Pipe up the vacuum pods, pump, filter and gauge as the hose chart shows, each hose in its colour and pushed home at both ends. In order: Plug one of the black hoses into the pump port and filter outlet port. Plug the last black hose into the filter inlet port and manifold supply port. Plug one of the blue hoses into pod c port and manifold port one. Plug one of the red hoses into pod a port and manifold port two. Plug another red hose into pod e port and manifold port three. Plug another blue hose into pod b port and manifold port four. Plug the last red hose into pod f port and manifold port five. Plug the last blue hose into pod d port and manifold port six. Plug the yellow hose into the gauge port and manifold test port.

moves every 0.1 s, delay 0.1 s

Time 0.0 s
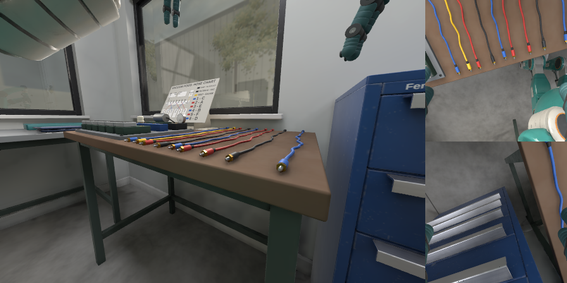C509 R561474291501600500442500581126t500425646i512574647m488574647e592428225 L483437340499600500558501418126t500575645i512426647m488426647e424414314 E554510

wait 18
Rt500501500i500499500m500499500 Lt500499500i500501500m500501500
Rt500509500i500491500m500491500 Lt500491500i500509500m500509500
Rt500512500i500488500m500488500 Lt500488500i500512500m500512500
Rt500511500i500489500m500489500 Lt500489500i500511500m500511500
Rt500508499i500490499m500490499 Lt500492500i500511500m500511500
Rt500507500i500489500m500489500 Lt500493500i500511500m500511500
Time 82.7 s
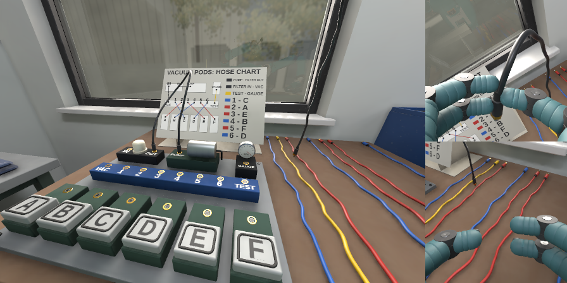C523 R620521304462546580590500543025t500478629i512521631m488521630e635442203 L548448341533540586574546451003t500512629i512494632m488491630e457446284 E500523

R469528538507494505500
R470526538507494504500
R469525536507495504500
R469525535507495505500
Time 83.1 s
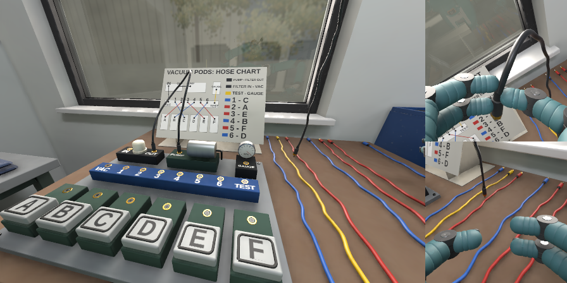C523 R607532320452535580586501551025t500478629i512521631m488521630e638456218 L548448341533540586574546451002t500512629i512494632m488491630e457446284 E500523

R470526535506495505500 L500500500
R470525536506495504500
R471522536506496503500
R472519535505497503500
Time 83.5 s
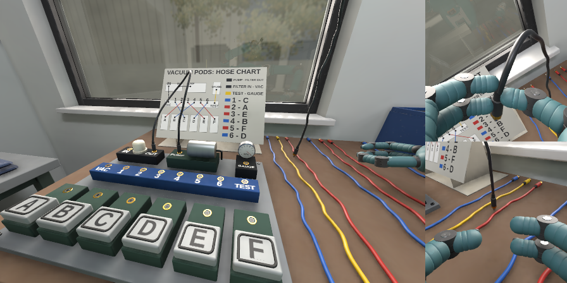C523 R594542335444524579582502558025t500478629i512521631m488521630e635474234 L548448341533540586574546451002t500512629i512494632m488491630e457446284 E500523

R473516533503498502500
R476513530502499502500
R485507519
R495502506500500500500
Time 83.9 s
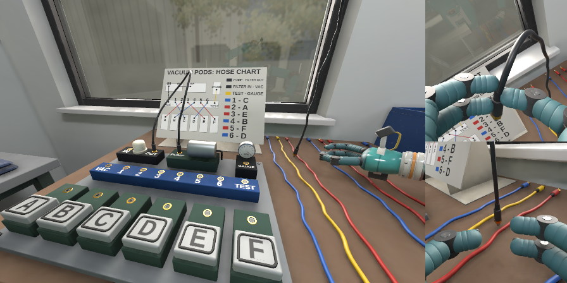C523 R583549349440518578580503560025t500478629i512521631m488521630e628488247 L548448341533540586574546451002t500512629i512494632m488491630e458446284 E500523

hold
hold
R500501500
hold
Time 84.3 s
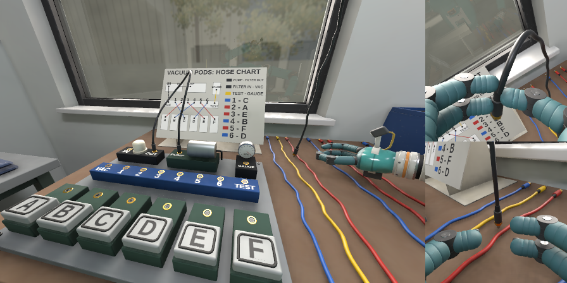C523 R582549349440519578580502560025t500478629i512521631m488521630e627488249 L548448341533540586574546451002t500512629i512494632m488491630e458446284 E500523

hold
hold
R493501510500502501500
R486503520499503501500
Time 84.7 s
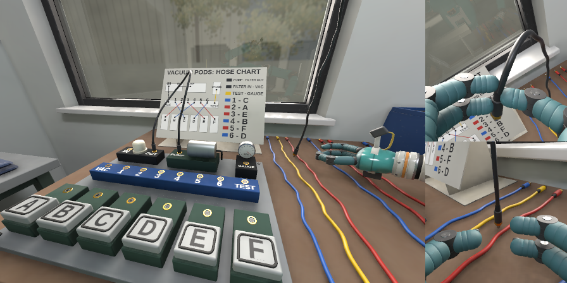C523 R582549350441519578580502560025t500478629i512521631m488521630e627489249 L548448341533540586574546451002t500512629i512494632m488491630e457446284 E500523

R484504522499503501500
R486503520500503501500
R488503517500503501500
R490502515
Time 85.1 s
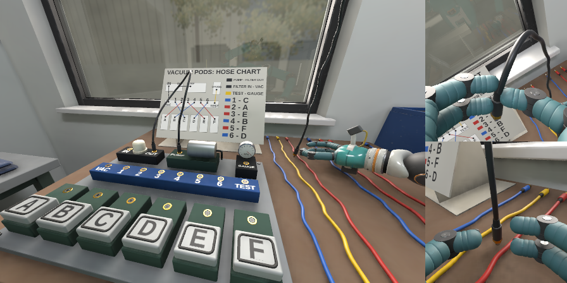C523 R576551359444518581582504557025t500478629i512521631m488521630e622493254 L548448341533540586574546451002t500512629i512494632m488491630e458446284 E500523

R491502513
R492503511
R496502506
hold
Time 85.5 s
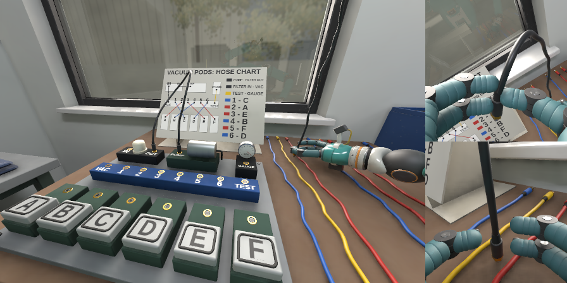C523 R572552364444518581583505556025t500478629i512521631m488521630e617496258 L548448341533540586574546451002t500512629i512494632m488491630e458446284 E500523

hold
R500500500t500506500i500495500m500495500
hold
Ri500495500m500495500
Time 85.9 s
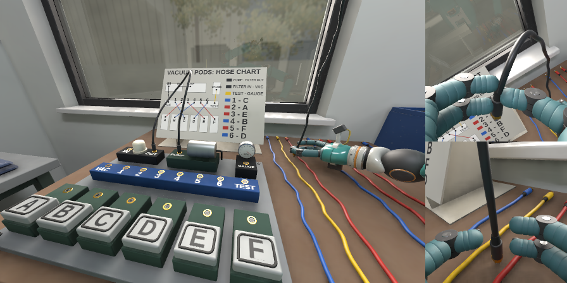C523 R572552364445518581583505556021t500481629i512519631m488519631e617496259 L548448341533540586574546451002t500512629i512494632m488491630e458446284 E500523

Rt500503500i500495500m500495500
Rt500502500i500495500m500495500
Rt500502500i500495500m500495500
Rt500503500i500495500m500495500
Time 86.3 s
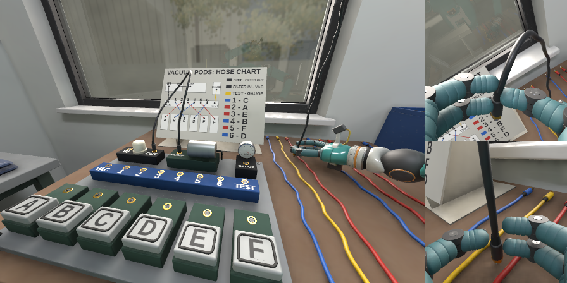C523 R572552364445518581583505556011t500485629i512513631m488513631e617496259 L548448341533540586574546451002t500512629i512494632m488491630e458446284 E500523

Rt500504500i500495500m500495500
Rt500499500i500495500m500500499
Ri500495500m500501500
Rt500502499i500499499m500497499
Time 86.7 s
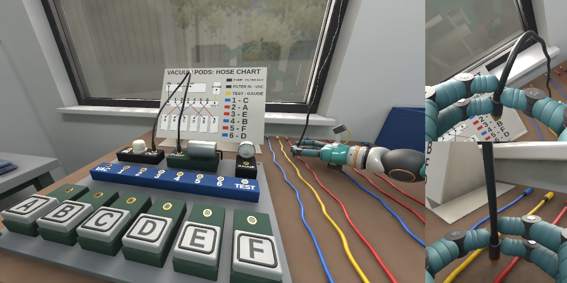C523 R572552364445518581583505556006t500486630i512507631m488511631e617496259 L548448341533540586574546451002t500512629i512494632m488491630e458446284 E500523

Rt500505497i500499498m500495498
Rt500505498
hold
hold
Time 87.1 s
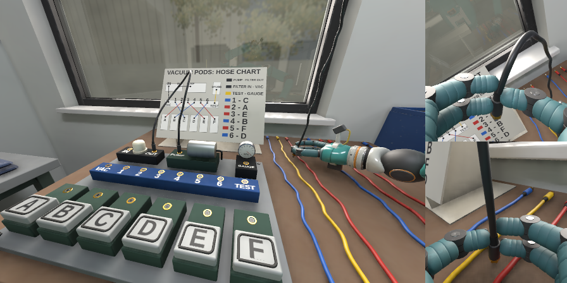C523 R572552364445518581583505556004t500487629i512507630m488510631e617496259 L548448341533540586574546451002t500512629i512494632m488491631e458446284 E500523

R499478495 L478505495495503497500
R497458490499499500500t500506497i500496499m500494498 L456510491491506495500
R491452487499497500500t500510495i500494497m500492496e520464489 L444511489489508495500
R483459486498495500500t500511494i500493496m500491495 L445512489489508495500t500490495i500510494m500508496
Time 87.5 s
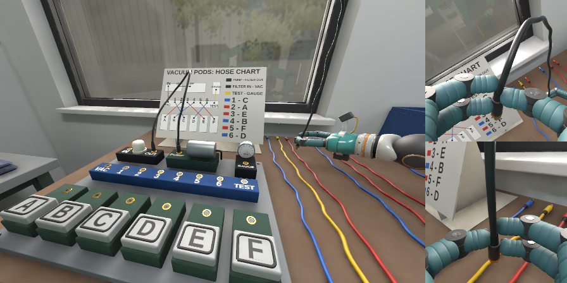C523 R571540361444518581583505556004t500487629i512507630m488509631e621490256 L537450338539545580573538443002t500512629i512494632m488491631e446449287 E500523

R477466485498492500500i500493496m500490495 L446513490489508495500t500489494i500511493m500509495
R471471484497489500500 L447511489489508495500
R463480482496486500500t500510494 L447511488488507495500
R457484481495484501500i500493496 L446512488488507495500e448523483
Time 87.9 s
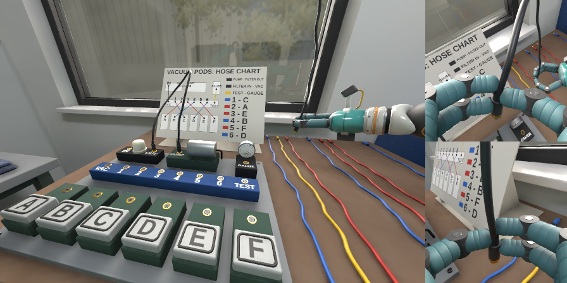C523 R560526354434522572575507566002t500488629i512506629m488509631e625477254 L513455334551554567568522430002t500512629i512495632m488491631e420457286 E500523

R454486480495483501500 L447513489490508495500e450524479
R454486480495483500500 L448513489491508495500
R454488480495483500500 L448515489493507495500
R453487481496483500500 L448515488495506496500
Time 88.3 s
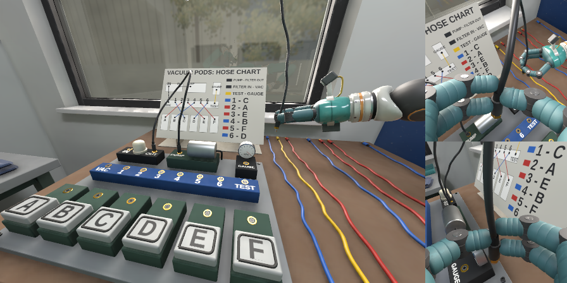C523 R540521345419526552556513582002t500488629i512506629m488509631e621467260 L491462329562558553561507421002t500512629i512495632m488491631e398467277 E500523

R452489482497484499500 L449517488497506497500
R451491483498487499500 L450518488499506497500
R450494483500489499500 L450519488500506497500
R450496483503491499500 L450519488501506497500
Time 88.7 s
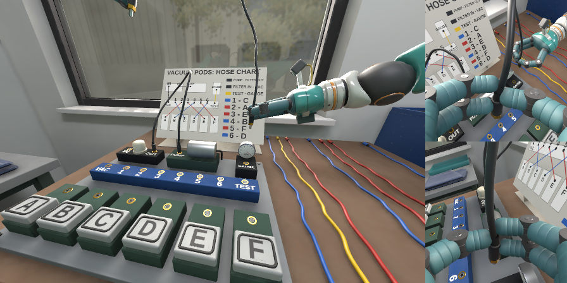C523 R519517337410528532538516591002t500488629i512506629m488509631e612460268 L469469324569556546554501416002t500512629i512495632m488491631e380475261 E500523

R449498484505493499500 L450519487501506497500
R449500486506494499500 L451519488501505497500
R449501486506495499500 L452519491501504498500
R450500486506496499500 L454520496501504498500
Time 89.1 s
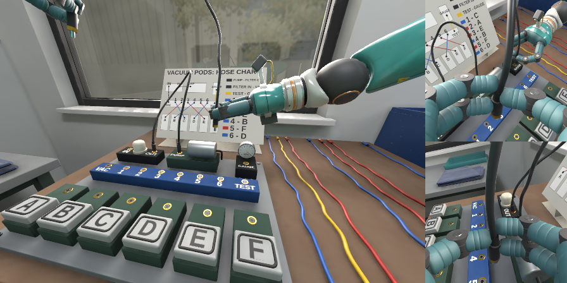C523 R496516330407528524528509596002t500488629i512506629m488509631e603463275 L447477318575552541548500412002t500512629i512495632m488491631e368483243 E500523

R450500486506496499500 L458522504501502498500
R449501488506495499500 L464523513500499499500
R449502492505496500500 L469524523500495500500
R450503497504497500500 L473525531500493500500
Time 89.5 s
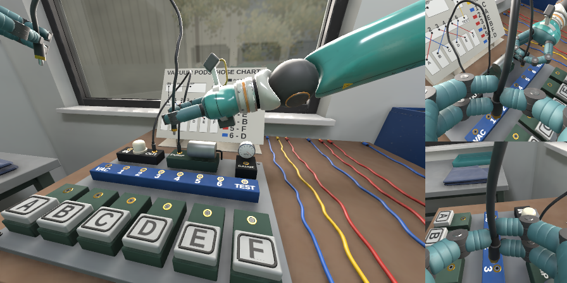C523 R474516325406527520521500598002t500488629i512506629m488509631e592471282 L430486322576550541547500412002t500512629i512495632m488491631e365490233 E500523

R450506502503498499500 L475527537500491500500
R449507507503499499500 L477526541500490500500
R451510511 L478526542500490500500
R453511514 L480525539500490501500
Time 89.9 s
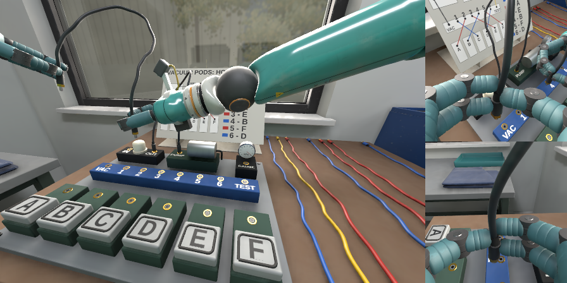C523 R452519326406527519518495598002t500488629i512506629m488509631e574476287 L419498338571550550558500418002t500512629i512495632m488491631e368494238 E500523

R457513515 L488515524500493501500
R463516513 L496504509
R471519509
R477523507
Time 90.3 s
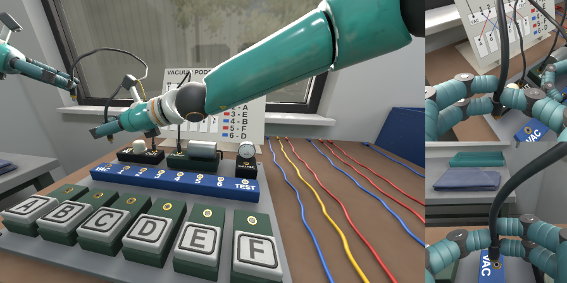C523 R435525332406527519518495598002t500488629i512506629m488509631e552479288 L415503347567550555564500423002t500512629i512495632m488491631e371496243 E500523

R484527505
R489526503
R495516502
hold
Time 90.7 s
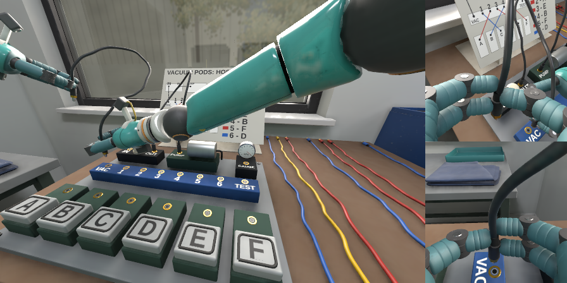C523 R428536334406527519518496598002t500488629i512506629m488509631e539486284 L415503347566550555564500423002t500512629i512495632m488491631e371496243 E500523

R500500500
hold
hold
R499505500502499499500
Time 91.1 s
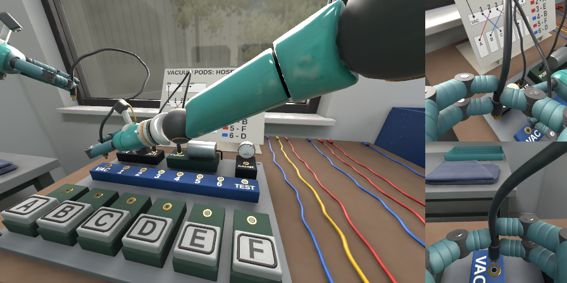C523 R428537334406527519519496598002t500488629i512506629m488509631e538488284 L415503347566550555564500423002t500512629i512495632m488491631e371496243 E500523

R499509500503499497500
R499509499502499497500
R499506499501500498500
R499507500
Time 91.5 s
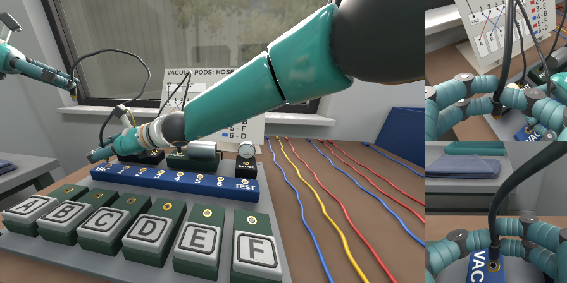C523 R428540333406530519517492598002t500488629i512506629m488509631e536488283 L415503347566550555564500423002t500512629i512495632m488491631e371496243 E500523

R500507500
R500505500
hold
hold
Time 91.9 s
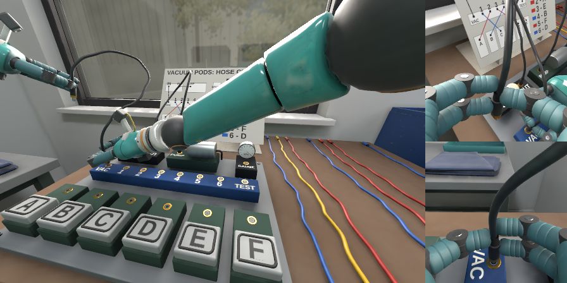C523 R427542334407530519518492598002t500488629i512506629m488509631e535490282 L415503347566550555564500423002t500512629i512495632m488491631e371496243 E500523

hold
hold
R501504500t500512492i500492496m500489494
R501507500t500513491i500491495m500488493
R501510500
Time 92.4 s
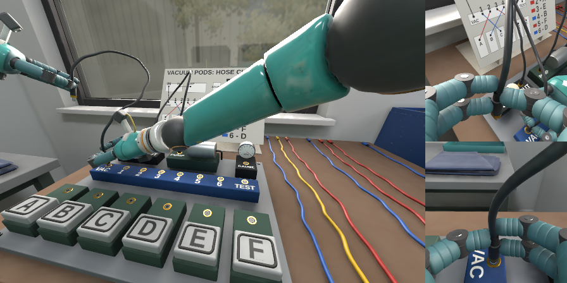C523 R428543334406530519518492598002t500488629i512506629m488509631e535490282 L415503347566550555564500423002t500512629i512495632m488491631e371496243 E500523

R501512500
R501514500t500513492
R501516500
hold
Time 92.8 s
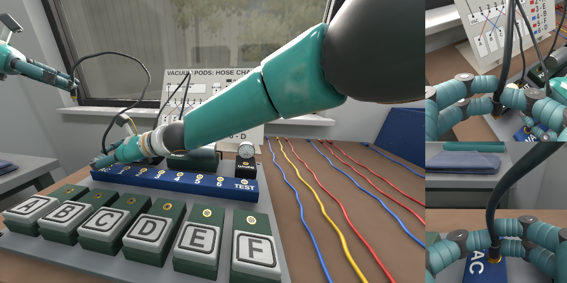C523 R428545334406529519518492598001t500489628i512505628m488509630e533492282 L415503347566550555564500423002t500512629i512495632m488491631e371496243 E500523

L499500501
R501508501
R501505501
R501504501
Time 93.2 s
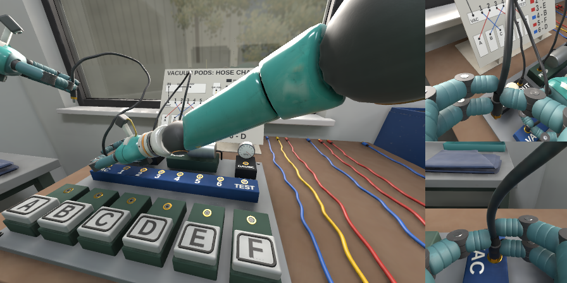C523 R427545334406530519518493598001t500489628i512505628m488509630e533492282 L415504347566550555564500423002t500512629i512495632m488491631e371497243 E500523

hold
hold
hold
R501502500
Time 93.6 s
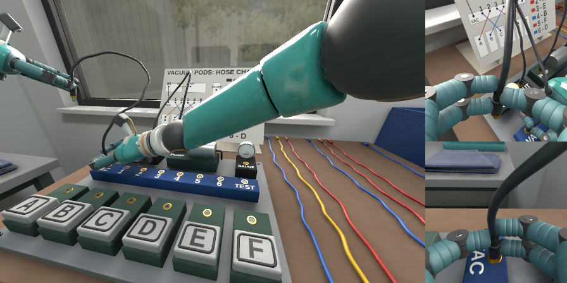C523 R427544334407530519518492598001t500489629i512505628m488509630e533492282 L415503347566550555564500423002t500512629i512495632m488491631e371496243 E500523

R500499500
hold
hold
Rt500508495i500497498m500493496
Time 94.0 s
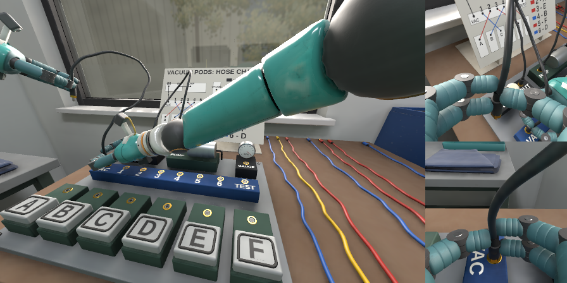C523 R427544333407530519518492598001t500489629i512505628m488509630e534491282 L415503347566550555564500423002t500512629i512495632m488491631e371496243 E500523

Rt500499499i500506501m500503499
Rt500492501i500513502m500509500
Rt500491501i500513502m500510500
Rt500492501m500509501
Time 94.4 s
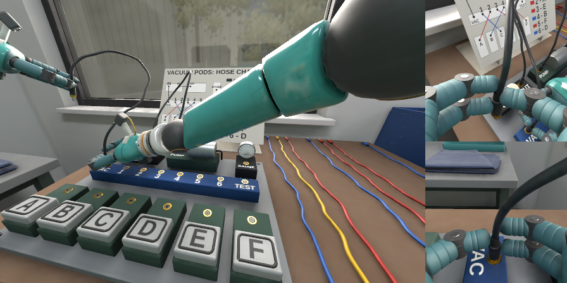C523 R427544333407530519518492598012t500484629i512513630m488514630e534491282 L415503347566550556564500423002t500512629i512495632m488491631e371496243 E500523

Rt500497500i500504500m500504500
Ri500501500m500501500
hold
hold
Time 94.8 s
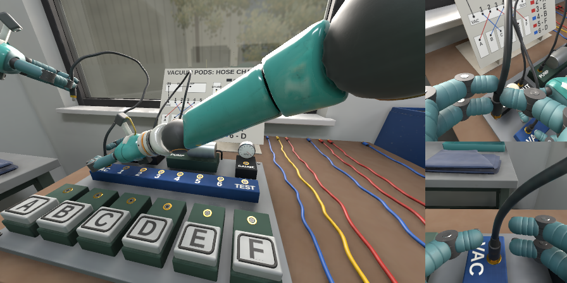C523 R427544333407530519518492598023t500480629i512519630m488520630e534491282 L415503347566550555564500423002t500512629i512495632m488491631e371496243 E500523

hold
hold
hold
hold
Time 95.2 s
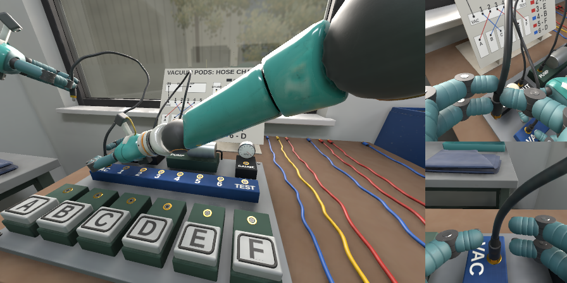C523 R427544333407530519518492598023t500480629i512519630m488519630e534491282 L415503347566550555564500423002t500512629i512495632m488491631e371496243 E500523

R500501499
hold
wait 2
R514496498 L511516507503500497500
R528490495 L521532514506500494500
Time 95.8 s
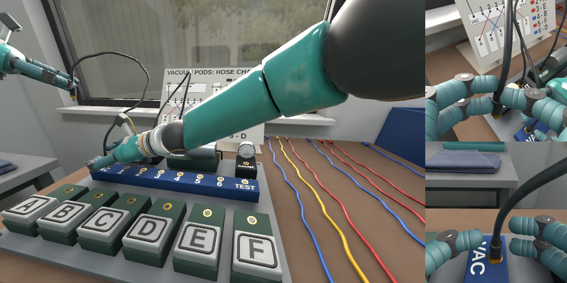C523 R427544333407530519518492598023t500480629i512519630m488519630e534492282 L415503347566550555564500423002t500512629i512495632m488491631e371496243 E500523

R535485494 L526539517507500493500
R535480493 L525536517507499493500
R535477492499500499500 L522536514506499494500
R535475492498502498500t500504500i500496500m500496500 L518534512505500495500
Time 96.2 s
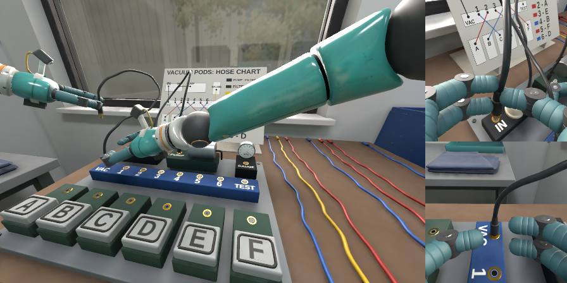C523 R441538331407530520518492598023t500480629i512519630m488519630e553487287 L425517353571538560564501423002t500512629i512495632m488491631e379510245 E500523

R536476492498505497500t500504499i500498499m500498499 L514532510503500497500
R537480491497507495500t500503500i500497500m500497500 L512530508502500498500
R538483490496509493500t500503499i500497499m500497499 L509529506
R537485490495511491500t500507496i500493497m500494497 L506526505
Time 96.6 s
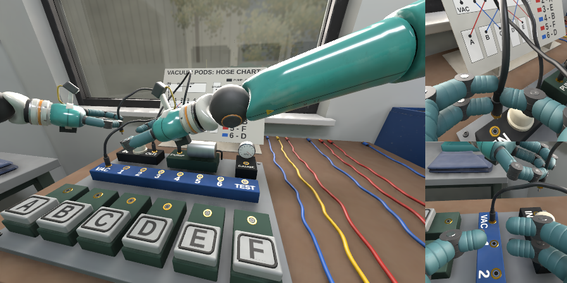C523 R457528327410535526525494597017t500483629i512517630m488517630e574481286 L432531358573531561564502423002t500512629i512495632m488491631e387519247 E500523

R537489490494513490500t500501500i500499500m500499500 L503516503
R537489490494514490500t500505498i500496499m500495499
R537490490494514490500t500496503i500503502m500502502
R536490491494514490500
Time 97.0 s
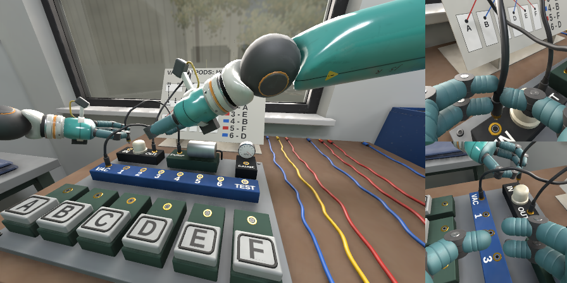C523 R473522323422549538542496591009t500487628i512513629m488513629e589480282 L433538359573530561564502423002t500512629i512495632m488491631e391522249 E500523

R536490491495514489500t500496502e516477495
R536490492495514489500e514474495
R537490492494514490500e512475494 L500500500
R536489492494515490500e510475494
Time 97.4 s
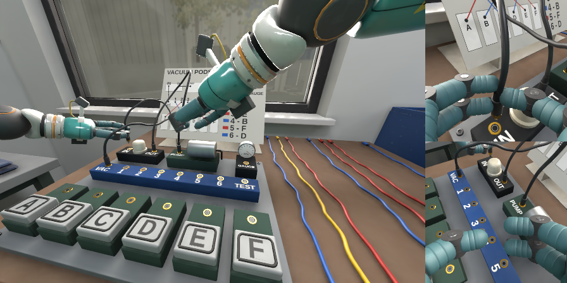C523 R490518319440563549560495580014t500484629i512515630m488515630e597471279 L433538359573531561564502423002t500512629i512495632m488491631e391521249 E500523

R535491493493515490500
R534492494493514490500
R532495497492514492500
R531498501491514493500
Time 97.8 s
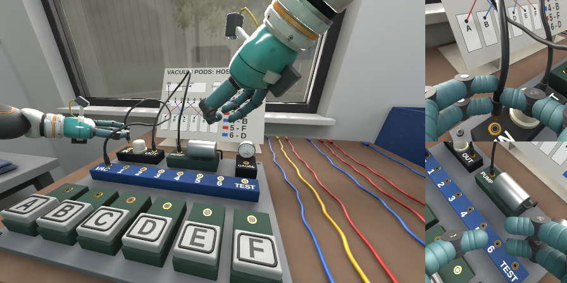C523 R505514316460575553575493566014t500484629i512515630m488515630e602461276 L433537359573531561564502423002t500512629i512495632m488491631e390521249 E500523

R529501505489514495500
R526503508489514496500
R525504510488514497500
R525505511488514498500e502494497
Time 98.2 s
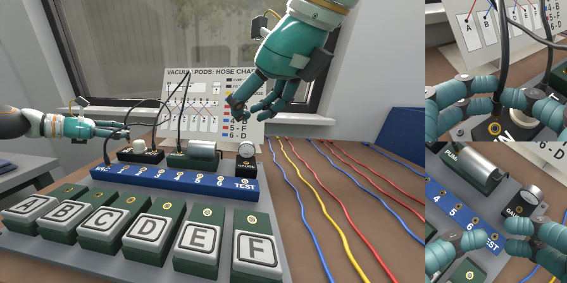C523 R518515318477585548587495550014t500484629i512515630m488515630e604457274 L433538359573531561564502423002t500512629i512495632m488491631e390521249 E500523

R524505511488514499500
R525505511488514498500
R524507511488513498500
R524506511488513499500
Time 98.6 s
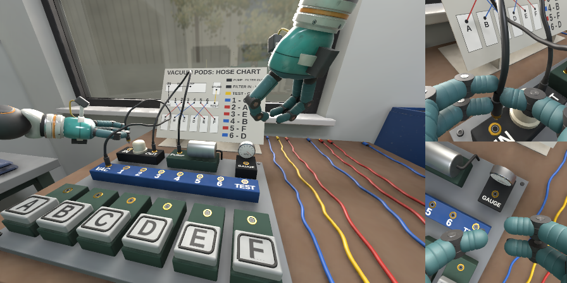C523 R530517322488593535595501531014t500484629i512515630m488515630e605456273 L433538359573531561564502423002t500512629i512495632m488491631e391522249 E500523

R525506511488514499500
R525505511488514498500
R524506511489514498500
R524506511489513498500
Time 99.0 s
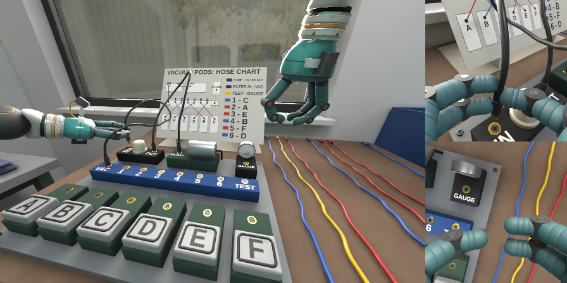C523 R541520327495598519599503510014t500484629i512515630m488515630e605457274 L433538359573531561564502423002t500512629i512495632m488491631e391522249 E500523

R525506511488514498500
R523505511489513498500
R514503507493508499500
R505501502
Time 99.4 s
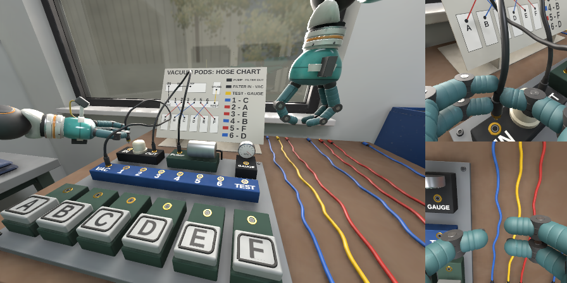C523 R551522331500600502599501490014t500484629i512515630m488515630e602459276 L433538359573531561564502423002t500512629i512495632m488491631e391521249 E500523

hold
hold
L499505499501496499500
L498510499502492499500
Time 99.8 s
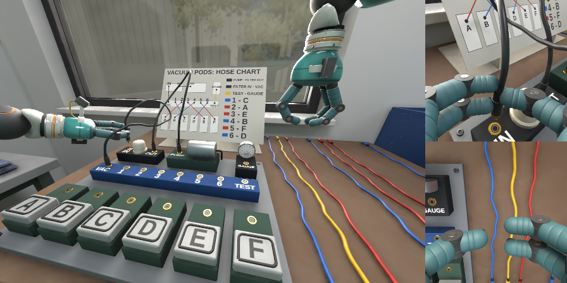C523 R553523332500600500599500487014t500484629i512515630m488515630e602459276 L433538359573531561564502423002t500512629i512495632m488491631e391522249 E500523

L498510498501492499500
L498505499501495499500
L499506499
L500509500500499500500
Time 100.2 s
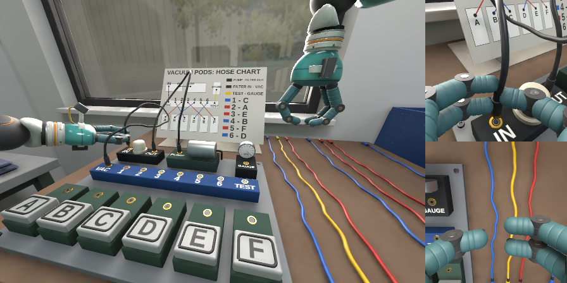C523 R553523332500600501599500487014t500484629i512515630m488515630e602459276 L432541359567528569571502430002t500512629i512495632m488491631e391525244 E500523

L500506500
hold
hold
hold
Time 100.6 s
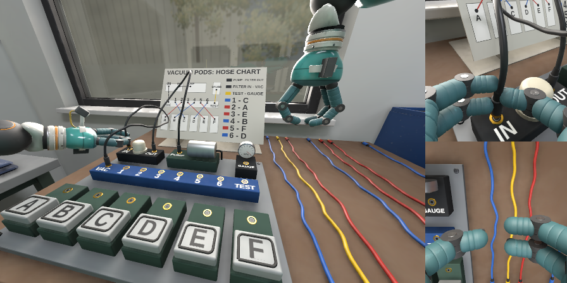C523 R553523332500600501599500487014t500484629i512515630m488515630e602459276 L432543359566528569572502430002t500512629i512495632m488491631e391526244 E500523

hold
L500505500
L499508500500500501500t500487492i500513492m500511494
L499511499
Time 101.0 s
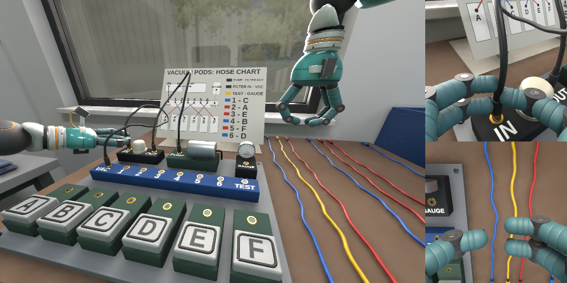C523 R553523332500600501599500487014t500484629i512515630m488515630e602459276 L432543359566528569572502431002t500512629i512495632m488491631e391526244 E500523

L499514499t500486491m500511493
L499517499
L499518499
L499516499i500513492
